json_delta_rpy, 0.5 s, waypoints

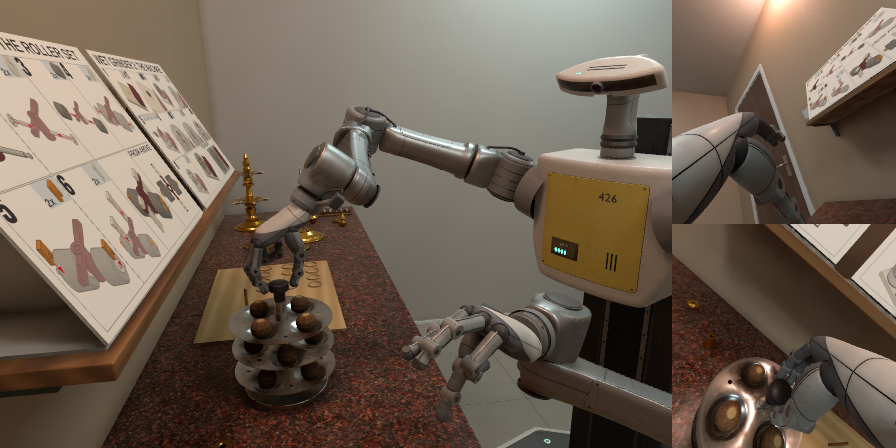R 733 -206 217, -1 -1 -100, 96 -28 0, 39, tips 14 24 134, 26 79 136, 7 79 135, -10 44 63. L 722 213 237, 89 2 -46, -44 -23 -87, 104, tips 9 10 133, 25 -111 135, 7 -113 136, -11 -44 71. Base. Camera 1027 575 558, -46 -85 -27, -87 49 -5

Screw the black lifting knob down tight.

{"right": {"position": {"x": 1.1, "y": -2.1, "z": 0.0}, "rotation": {"roll": 0.7, "pitch": -0.5, "yaw": 57.6}, "grip": 0.36, "thumb": {"thumb_x": 0.4, "thumb_y": -0.3, "thumb_z": 0.0}, "index": {"index_x": 0.0, "index_y": -2.6, "index_z": 0.0}, "middle": {"middle_x": 0.0, "middle_y": -1.0, "middle_z": 0.0}, "ring": {"ring_x": 0.0, "ring_y": -0.7, "ring_z": 7.3}}, "left": {"position": {"x": 0.0, "y": -0.2, "z": -0.3}, "rotation": {"roll": 0.1, "pitch": 0.0, "yaw": 0.1}, "thumb": {"thumb_x": -0.2, "thumb_y": 0.0, "thumb_z": 0.5}, "index": {"index_x": 0.7, "index_y": -1.9, "index_z": -0.7}, "middle": {"middle_x": -0.4, "middle_y": 0.5, "middle_z": 0.2}, "ring": {"ring_x": 0.0, "ring_y": 0.0, "ring_z": -0.2}}, "base": {"forward": 0.0, "left": -0.1, "turn_left": 0.0}}
